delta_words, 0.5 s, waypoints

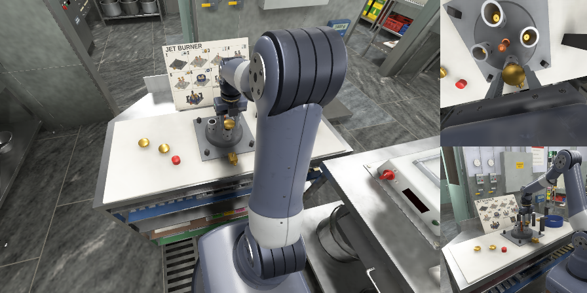R 36 511 511, 0 100 0, 97 0 24, 45. Base. Head -14 52. Camera 647, 0 79 61, 100 0 0

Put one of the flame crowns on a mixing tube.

R left 5 down 4 away 2 tipaway 0 close 10
